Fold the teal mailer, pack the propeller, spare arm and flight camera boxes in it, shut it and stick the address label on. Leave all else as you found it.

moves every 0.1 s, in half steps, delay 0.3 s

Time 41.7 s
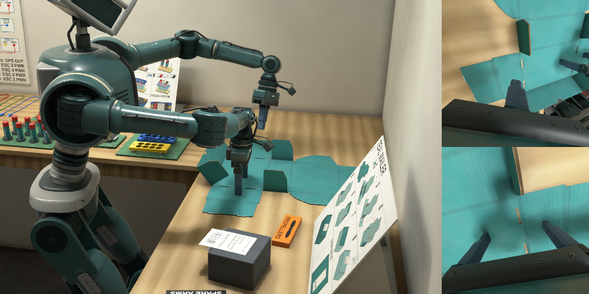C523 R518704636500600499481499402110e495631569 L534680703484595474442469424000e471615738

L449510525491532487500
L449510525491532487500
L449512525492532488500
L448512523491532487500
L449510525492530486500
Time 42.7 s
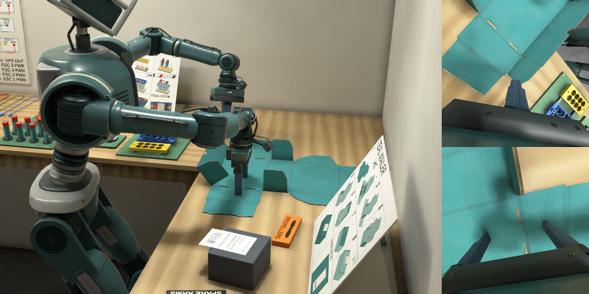C523 R518704636500600499481499402110e495631569 L503683715494595468404485475000e436619758

L485578475e513504499
L525550477e543500493
L551508488e554494491
L561480496
L560468497
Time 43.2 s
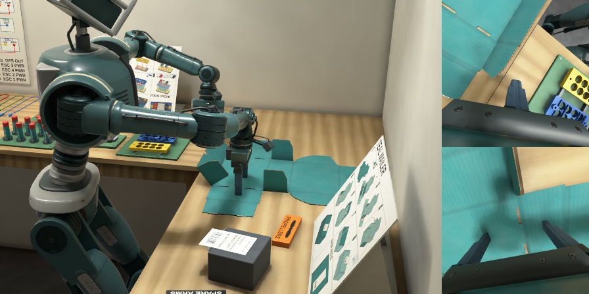C523 R518704636500600499481499402110e495630569 L491696713494594467401489487000e431621759

L553466484
L547468468
L539472456
L530476450
L519482444
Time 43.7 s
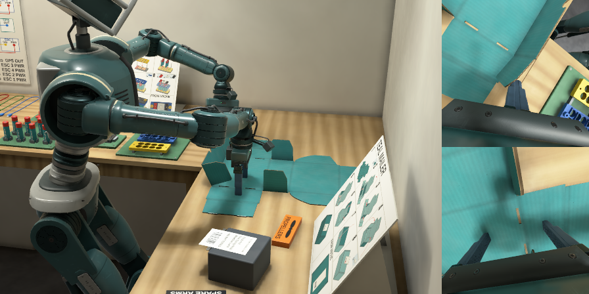C523 R518704636500600499481499402110e495630569 L505689709494594467402489486000e443619756

L510490440
L496502439
L481510441e514496492
L468522451e507500496
L465530459e500504500
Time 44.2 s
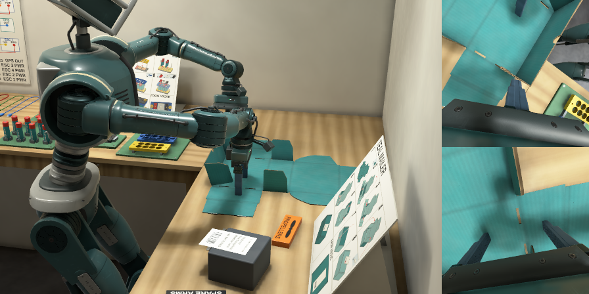C523 R518704636500600499481499402110e495630569 L509684694494594467402489487000e452617752

L470526476e496508504
L482518489e490502504
L493512498
L501506501499500501500
L504502502
